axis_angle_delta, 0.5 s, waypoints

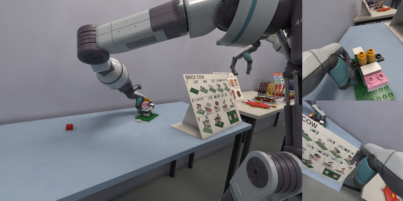R 594 -178 338, -17 -14 -98, 78 59 -22, 56, tips 21 20 153, 30 96 155, 5 97 154. L 629 418 11, -12 -31 -94, -90 44 -3, 6, tips 25 -38 133, 27 -73 136, 9 -55 78. Base. Camera -554 477 394, 97 -8 -24, -6 -99 9

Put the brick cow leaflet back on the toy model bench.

right position: 0.0 0.0 0.0; rotation: 0.79 0.49 -0.37 0.3; gripper: 5.6; thumb: 0.0 0.0 0.0; index: 0.0 0.0 0.0; middle: 0.0 0.0 0.0
left position: 0.3 0.7 2.2; rotation: -1.00 0.07 -0.01 0.7; gripper: 2.1; thumb: -0.1 0.8 0.0; index: -0.2 -1.3 0.0; middle: 0.0 0.1 1.4
base: 0.0 0.0 0.0
